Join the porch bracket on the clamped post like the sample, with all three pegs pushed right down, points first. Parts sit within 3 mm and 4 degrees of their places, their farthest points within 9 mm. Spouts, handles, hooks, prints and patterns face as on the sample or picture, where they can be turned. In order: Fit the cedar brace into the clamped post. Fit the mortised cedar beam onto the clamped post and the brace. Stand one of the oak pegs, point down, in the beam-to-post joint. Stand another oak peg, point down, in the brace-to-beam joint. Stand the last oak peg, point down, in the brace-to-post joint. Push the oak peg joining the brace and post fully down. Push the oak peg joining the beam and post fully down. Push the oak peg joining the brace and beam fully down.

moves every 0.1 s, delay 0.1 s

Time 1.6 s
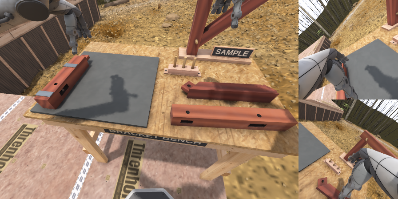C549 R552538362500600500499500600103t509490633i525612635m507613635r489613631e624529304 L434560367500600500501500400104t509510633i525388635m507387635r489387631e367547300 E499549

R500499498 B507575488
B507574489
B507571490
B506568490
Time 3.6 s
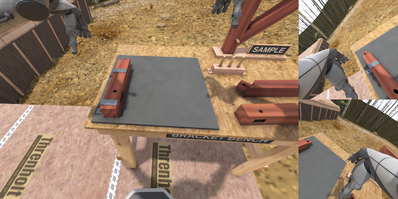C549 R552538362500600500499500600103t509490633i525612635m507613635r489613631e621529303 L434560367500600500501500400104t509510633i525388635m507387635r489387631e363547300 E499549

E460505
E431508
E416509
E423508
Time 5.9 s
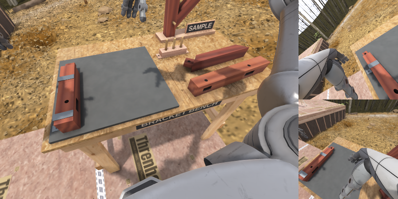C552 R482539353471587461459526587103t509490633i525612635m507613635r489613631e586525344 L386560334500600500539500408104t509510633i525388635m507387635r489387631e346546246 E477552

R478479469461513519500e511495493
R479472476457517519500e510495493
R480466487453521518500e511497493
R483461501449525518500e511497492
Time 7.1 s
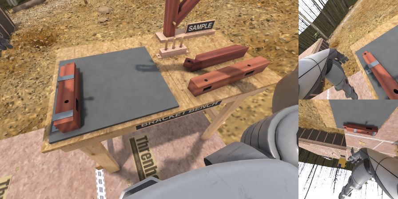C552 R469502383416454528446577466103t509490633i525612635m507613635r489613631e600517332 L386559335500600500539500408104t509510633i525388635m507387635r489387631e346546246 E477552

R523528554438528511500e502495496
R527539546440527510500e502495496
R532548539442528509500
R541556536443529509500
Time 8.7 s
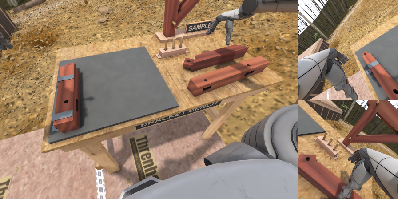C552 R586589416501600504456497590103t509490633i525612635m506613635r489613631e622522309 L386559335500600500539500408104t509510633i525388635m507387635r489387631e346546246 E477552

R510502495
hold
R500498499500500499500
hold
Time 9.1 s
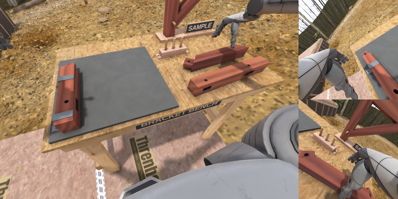C552 R591590414499600500461500592103t509490633i525612635m507613635r489613631e624522307 L386560335500600500539500408104t509510633i525388635m507387635r489387631e346546246 E477552

Rt500501500i500498500m500498500r500498500
R500501499t501505501i500495501m500495500r500495500
R500505499t501506500i500494500m500495500r500495500
R500509499t501506500i500495500m500495500r500495500
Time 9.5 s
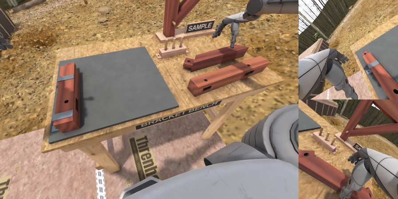C552 R591591414500600500461500592099t509493634i525608636m506609635r489610631e623522308 L386559335500600500539500408104t509510633i525388635m507387635r489387631e346546246 E477552

R501511499t501504500i500496500m500495500r500495500
R501514499t501505500i500495500m500495500r500495500
R501516499t501506500i500495500m500495500r500495500
R501517499t501505500i500496500m500495500r500495500
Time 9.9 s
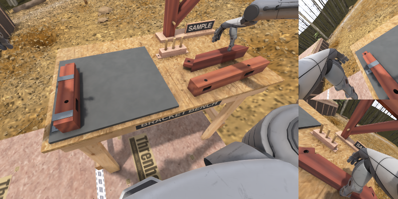C552 R592596415500600500461500592085t510500634i525601636m506603635r489603631e623523309 L386559335500600500539500408104t509510633i525388635m507387635r489387631e346546246 E477552

R502518500t501506500i500495500m500495500r500495500
R502519499t501506500i500495500m500495500r500495500
R502519499t501505500i500496500m500495500r500495500
R502518499t501505500i500495500m500495500r500495500
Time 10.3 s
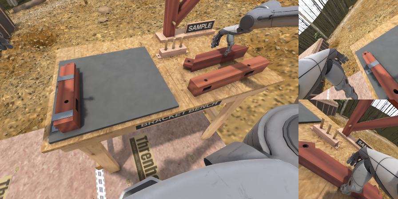C552 R592605415500600500461500592072t512508634i525595635m506597635r489597631e622524311 L386559335500600500539500408104t509510633i525388635m507387635r489387631e346546246 E477552

R501516500t501505500i500495500m500495500r500495500
R501514499t501505500i500495500m500495500r500495500
R501512499t501505500i500495500m500495500r500495500
R501510499t501504500i500495500m500495500r500495500
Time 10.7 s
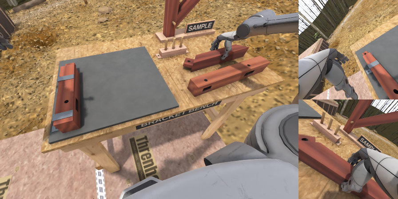C552 R593612415500600500461500592060t513514634i525589635m506590635r489590631e621526313 L386560335500600500539500408104t509510633i525388635m507387635r489387631e346546246 E477552

R500507499t501504500i500495500m500495500r500495500
Rt500499500i500495500m500495500r500495500
Ri501500500m500495500r500495500
Rt500507500i500497500m500499500r500495500
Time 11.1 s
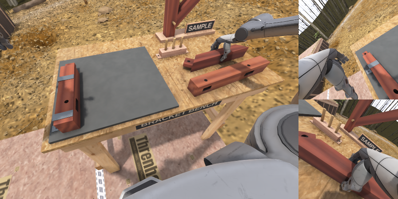C552 R593614415500600500461500592053t513515634i525584636m506585635r489584631e621527314 L386560335500600500539500408104t509510633i525388635m507387635r489387631e346546246 E477552

Rt502524497i499489499m500496499r500498500
Rt504538491i498480496m500492498r500496499
Rt504540488i498479495m500490497r500494499
Rt504541487i498476494m500487496r500494499
Rt504540488m500487497
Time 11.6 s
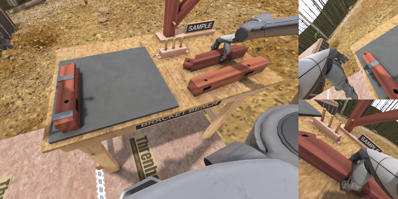C552 R594614415500600500461500592049t513518634i525584636m506584635r489584631e621527314 L386559335500600500539500408104t509510633i525388635m507387635r489387631e346546246 E477552

Rt504540488
Rt504540487
Rt504540487
Rt504540487
Rt504540488
Rt503540488
Rt503540488
R500493499t503540488
R500485499t503540487i499476494
R499470499t503540487
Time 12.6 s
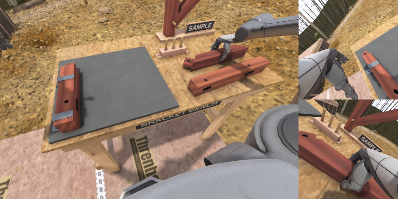C552 R594614415500600500461500592049t513518634i524583636m506584635r489584631e621527314 L386560335500600500539500408104t509510633i525388635m507387635r489387631e346546246 E477552

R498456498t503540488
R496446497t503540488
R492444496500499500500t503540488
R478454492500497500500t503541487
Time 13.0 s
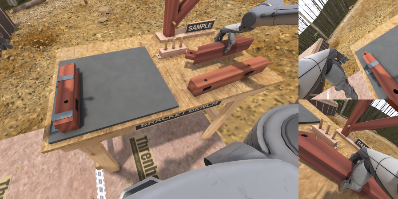C552 R593599415500600500461500592049t513518634i525583635m507584635r489584631e623524309 L386559334500600500539500408104t509510633i525388635m507387635r489387631e346546246 E477552

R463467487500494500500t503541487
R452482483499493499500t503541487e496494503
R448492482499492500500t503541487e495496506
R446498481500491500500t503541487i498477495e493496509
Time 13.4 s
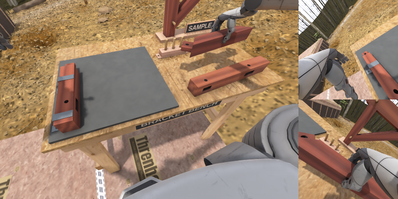C552 R581585411501600500455500590049t513518634i526583635m507584635r489584631e623521307 L386559335500600500539500408104t509510633i525388635m507387635r489387631e346546246 E477552

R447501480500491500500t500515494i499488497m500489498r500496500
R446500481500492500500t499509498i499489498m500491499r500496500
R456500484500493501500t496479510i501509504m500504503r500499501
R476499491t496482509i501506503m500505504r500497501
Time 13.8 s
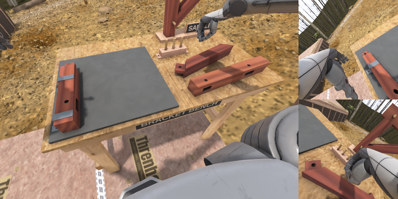C552 R559585404501600500445501584000t520554625i524562632m506565632r489576631e621520310 L386559335500600500539500408104t509510633i525388635m507387635r489387631e346546246 E477552

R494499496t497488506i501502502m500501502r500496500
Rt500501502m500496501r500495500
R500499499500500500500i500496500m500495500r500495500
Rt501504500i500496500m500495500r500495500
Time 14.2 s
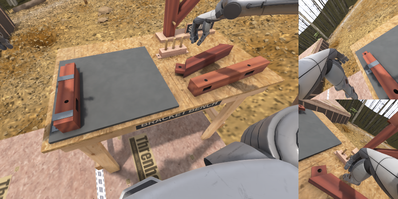C552 R553585402500600500442500582012t517538634i525566635m506568635r489572631e621520311 L386559335500600500539500408104t509510633i525388635m507387635r489387631e346546246 E477552

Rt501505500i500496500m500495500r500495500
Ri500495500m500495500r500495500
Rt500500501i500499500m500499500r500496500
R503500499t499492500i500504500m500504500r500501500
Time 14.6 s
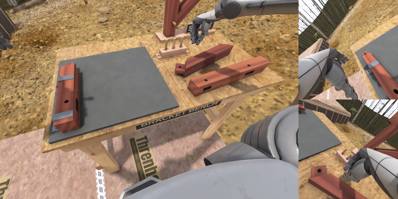C552 R553585402501600500442500582001t517544635i525561635m506561635r489565631e620520312 L386559335500600500539500408104t509510633i525388635m507387635r489387631e346546246 E477552

R507502501t498488499i500509500m500508500r500506500
R514507505t498487499i500511500m500510500r500509500
R521511509500501500500t498488499i500511500m500511500r500510500
R528515512t498489500i500511500m500511500r500510500
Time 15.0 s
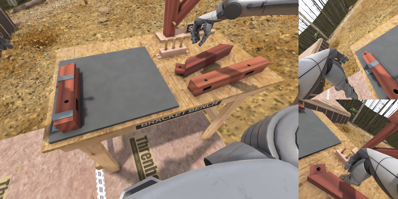C552 R556587403501600500442500582019t516533634i525569635m506569635r489570631e621520311 L386559335500600500539500408104t509510633i525388635m507387635r489387631e346546246 E477552

R534518514500502500500t498489500i500511500m500511500r500511500
R534518514t498489500i500511500m500511500r500511500
R531516512t498489500i500511500m500511500r500511500
R523511509501501500500t498489500i500510500m500511500r500511500
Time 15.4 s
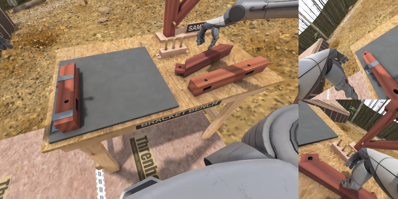C552 R568594409500600500444500583047t513519634i525583635m506583635r489584631e621522311 L386559335500600500539500408104t509510633i525388635m507387635r489387631e346546246 E477552

R514507506t498489500i500510500m500510500r500510500
R506503502t498489500i500510500m500510500r500510500
Rt499491500i500509500m500509500r500509500
R500498498
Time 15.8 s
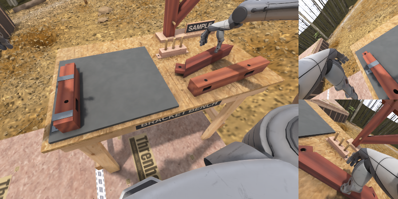C552 R575598412500600500445500583075t511505634i525597635m507597635r489597632e621523312 L386559335500600500539500408104t509510633i525388635m507387635r489387631e346546246 E477552

R500498498500500500500
hold
hold
hold
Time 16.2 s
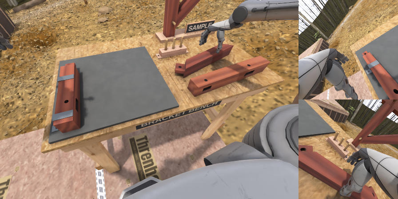C552 R576598412500600500445500583086t510500634i525602635m507602635r489603632e621523312 L386559335500600500539500408104t509510633i525388635m507387635r489387631e346546246 E477552

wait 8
R499498498
R499497497
hold
hold
hold
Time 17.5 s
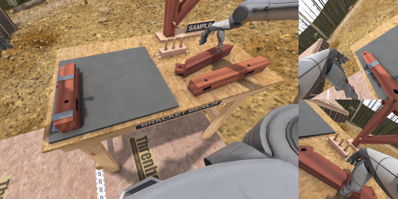C552 R575597412500600500445500583086t510500634i525602635m507602635r489603632e621523312 L386559335500600500539500408104t509510633i525388635m507387635r489387631e346546246 E477552

R499503499i499498500m500498500r500499500
R500508498t501503500i499495500m500495500r500496500
R500513498i500495500
R500516498t501503500i500495500m500495500r500496500
R500519498t501503500i500495500m500495500r500496500
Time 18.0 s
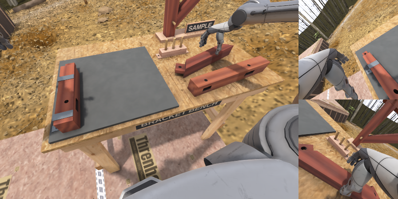C552 R575601412500600500445500583079t511502634i525598635m507598635r489600632e621524313 L386559335500600500539500408104t509510633i525388635m507387635r489387631e346546246 E477552

R500520497t501503500i500495500m500495500r500496500
R500520498t501503500i500495500m500495500r500495500
R500518498t501503500i500495500m500495500r500495500e494502509
R501515498t501504500i500495500m500495500r500495500
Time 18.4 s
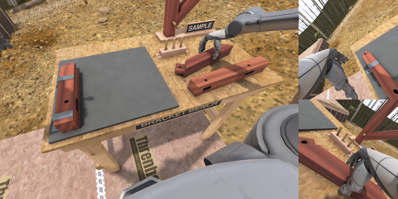C552 R576609411500600500444500583070t511506634i525591635m506592635r489595631e620526314 L386559335500600500539500408104t509510633i525388635m507387635r489387631e346546246 E477552

R500509498t501504500i500495500m500495500r500495500
R500505498t501504500i500495500m500495500r500495500
R499501498t501504500i500495500m500495500r500495500
Rt501504500i500495500m500495500r500495500
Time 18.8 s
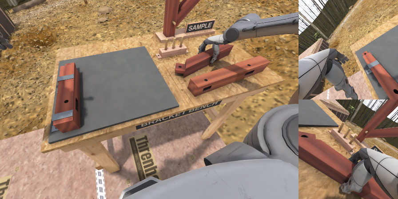C552 R576614411500600500445500583059t512510634i525585635m506586635r489588631e619526316 L386559335500600500539500408104t509510633i525388635m507387635r489387631e346546246 E477552

Rt501505500i500501500m500495500r500495500
Rt500501500i500502500m500498500r500495500
Rt501515499i500492499m500496499r500494500
Rt502530495i499482497m500492498r500496499
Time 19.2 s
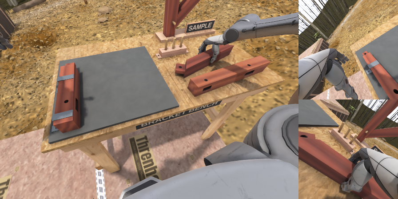C552 R576614411500600500445500583054t512513634i525584635m506582636r489582632e619526316 L386559335500600500539500408104t509510633i525388635m507387635r489387631e346546246 E477552

Rt504541489i498478495m500488496r500494499
Rt504540489r500493498
Rt504542488i498477494m500486496
Rt504541488
Rt504541488r500494499
Rt504541488
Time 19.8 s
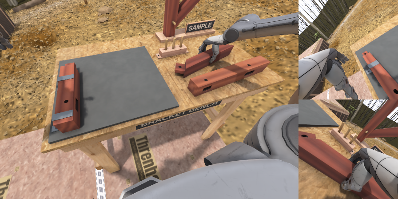C552 R576614411500600500445500583049t513516634i525581635m507581635r489581631e619526316 L386559335500600500539500408104t509510633i525388635m507387635r489387631e346546246 E477552

Rt504541488m499486496
R500497498t503541488
R500491498t503541488
R499483499t503541488
R499468499t503541488
R499454498t503541488
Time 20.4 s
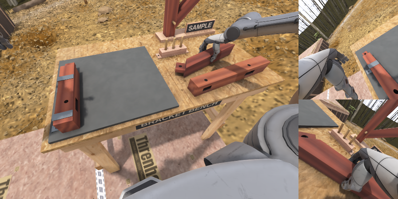C552 R576612411500600500445500583049t513516634i525581635m506581635r489581631e620525315 L386559335500600500539500408104t509510633i525388635m507387635r489387631e346546246 E477552

R496445497t503541488
R490444495500499500500t503541488
R475455491499497500500t503541488
R460470486499495500500t503541488
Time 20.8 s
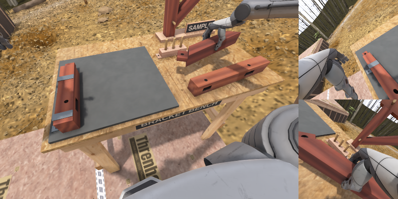C552 R574592410500600500444500583049t513516634i524581635m506581635r489581631e622522310 L386559335500600500539500408104t509510633i525388635m507387635r489387631e346546246 E477552

R449485482500493499500t503541488
R445493480500493500500t503541488e490495512
R444498479500493500500t503541488e488495515
R445498479500493500500t503541488e486495517
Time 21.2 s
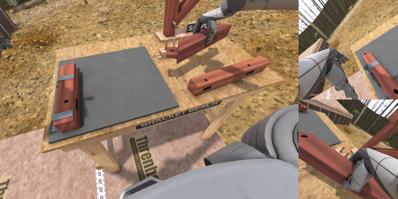C552 R556585404501600500438501578049t513516634i524581635m506581635r489581631e620520312 L386559335500600500539500408104t509510633i525388635m507387635r489387631e346546246 E477552

R445499479500493500500t503541488
R445498479500493501500t503541488
R445498479500492501500t502541488
R445498479500492501500t502541488
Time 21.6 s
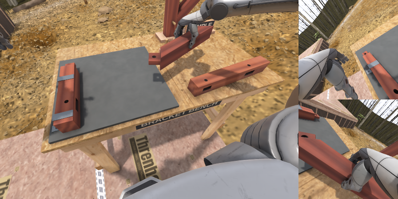C552 R533585396501600500430501572049t513516634i524581635m506581635r489581631e615519318 L386559335500600500539500408104t509510633i525388635m507387635r489387631e346546246 E477552

R445498480500493500500t502541488e474496525
R445498480500493500500t502541488e471495526
R444498479500493500500t502541488e468496526
R445498479500493501500t502541488e467497525
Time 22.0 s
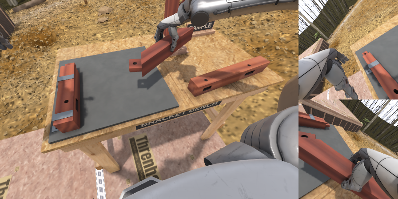C552 R511585389501600500423501564049t513516634i524581635m506581635r489581631e605517328 L386559335500600500539500408104t509510633i525388635m507387635r489387631e346546246 E477552

R446499479500493501500t502541488
R446498480500493501500t502541488
R446498480500493500500t502541488
R446499480500493500500t502541488e456498522
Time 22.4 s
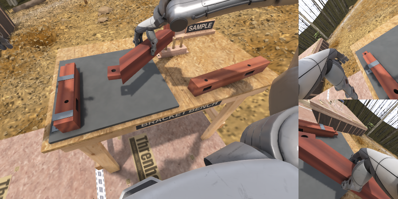C552 R488585381501600500417501556049t513516634i524581635m506581635r489581631e592516338 L386559335500600500539500408104t509510633i525388635m507387635r489387631e346546246 E477552

R447506480500493500500t502541488e455502521
R451516481500494501500t502541488e457508520
R460530484500496501500t502541488
R469541488t501541488
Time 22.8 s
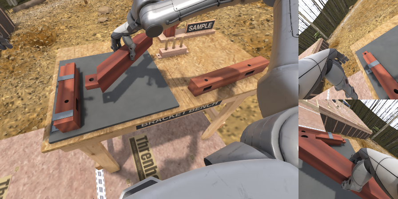C552 R466588373501600499412501548049t513516634i524581635m506581635r489581631e574517346 L386559334500600500539500408104t509510633i525388635m507387635r489387631e346546246 E477552

R477545491t501541488
R483542493t501541488
R491531496t501541488
R498519498t501541488
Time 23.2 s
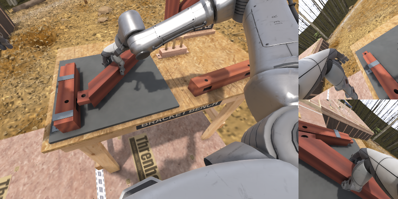C552 R455605369501600499411501546049t513516634i524581635m506581635r489581631e563529353 L386560334500600500539500408104t509510633i525388635m507387635r489387631e346546245 E477552

R501508499t501541488
Rt501541488
Rt501541488
Rt501541488
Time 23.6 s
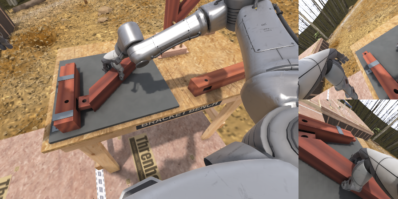C552 R454611369501600499411501546049t513516634i524581635m506581635r489581631e562534354 L386559334500600500539500408104t509510633i525388635m507387635r489387631e346546246 E477552

R501498499t501541488
Rt501541488
R502498499t501541488
R502498500t501541488
Rt500541488
Rt500541488
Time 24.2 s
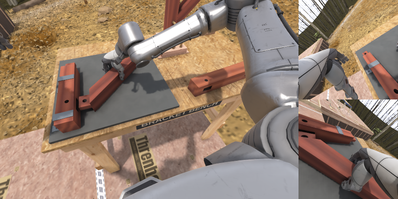C552 R454610369501600500411501547049t513516634i524581635m506581635r489581631e563534354 L386560334500600500539500408104t509510633i525388635m507387635r489387631e346546246 E477552

Rt500541488
Rt500541488
R499499498500499500500t500541488
R495500497t500541488
R492500496t500541488
R491499495t500541488
